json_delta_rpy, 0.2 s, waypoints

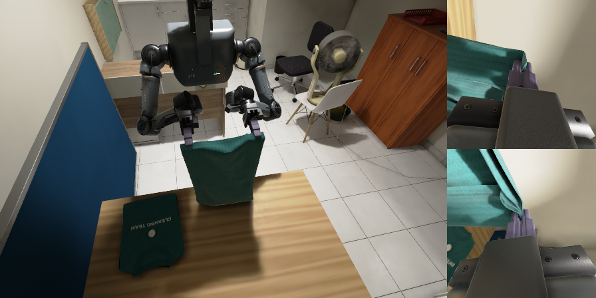R 590 -127 1266, 98 0 -21, 21 0 98, 4. L 590 131 1264, 98 0 -21, 21 0 98, 5. Base. Camera 1137 -112 1838, -65 13 -75, 19 98 1

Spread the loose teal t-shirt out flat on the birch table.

{"right": {"position": {"x": 0.0, "y": 0.0, "z": 19.9}, "rotation": {"roll": 0.0, "pitch": -0.2, "yaw": 0.0}, "grip": 0.00}, "left": {"position": {"x": -0.1, "y": -0.2, "z": 20.1}, "rotation": {"roll": 0.0, "pitch": -0.1, "yaw": 0.1}, "grip": 0.00}, "base": {"forward": -0.6, "left": 0.0, "turn_left": 0.0}}
